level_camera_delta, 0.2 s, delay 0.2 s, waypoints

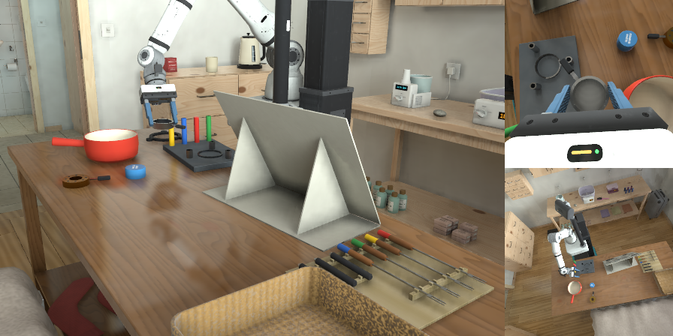R -281 331 1483, 23 82 -52, -90 -2 -43, 68. Base. Camera 449, 0 31 95, 100 -1 0

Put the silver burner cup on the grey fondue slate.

R558510491500468499490 B500500500
